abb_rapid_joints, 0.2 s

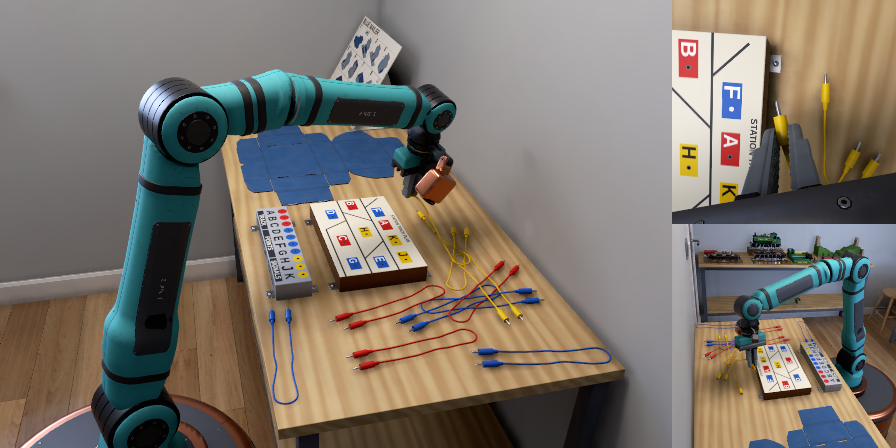R joints -8 12 92 14 75 90, 761 155 903, -1 23 -97, 100 9 1, 11. Camera 20 -981 1604, 37 78 -51, 90 -43 1
MoveAbsJ [-8.4,11.6,92.4,13.7,74.9,90.0], vmax, fine, tool0;
g_MoveTo 10.7;

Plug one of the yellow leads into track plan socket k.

MoveAbsJ [-11.2,8.3,93.4,-2.0,77.2,81.2], vmax, fine, tool0;
g_MoveTo 0.0;
